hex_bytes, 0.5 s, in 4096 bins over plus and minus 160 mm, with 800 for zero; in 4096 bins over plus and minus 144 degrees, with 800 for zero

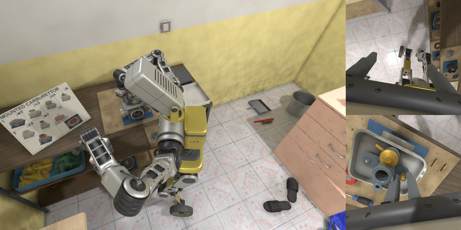R -325 882 881, 0 100 0, -50 0 -87, 16. L -314 780 379, 0 100 0, 5 0 100, 110. Base. Camera 1057, -1 76 65, 100 1 0

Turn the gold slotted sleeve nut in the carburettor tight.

8008008007FF7FF4D5DB4800800800800800800000800800800
